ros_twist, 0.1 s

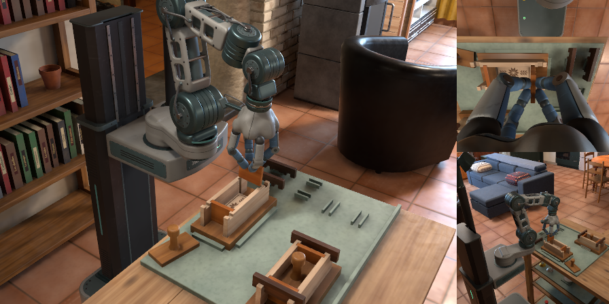R 415 -94 152, -7 2 -100, 70 71 -4, 13, tips 0 -15 156, 17 0 156, 0 17 156, -16 0 156. Base. Camera 950 -983 803, -48 71 -51, 82 57 2

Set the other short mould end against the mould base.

twist: {linear: {x: 0.003, y: 0.001, z: -0.021}, angular: {x: 0.00, y: 0.02, z: -0.04}}
gripper: {position: 0.000}
thumb: {thumb_x: 0.000, thumb_y: 0.000, thumb_z: 0.000}
index: {index_x: 0.000, index_y: 0.000, index_z: 0.000}
middle: {middle_x: 0.000, middle_y: 0.000, middle_z: 0.000}
ring: {ring_x: 0.000, ring_y: 0.000, ring_z: 0.000}
cmd_vel: {linear: {x: 0.000, y: 0.000}, angular: {z: 0.00}}
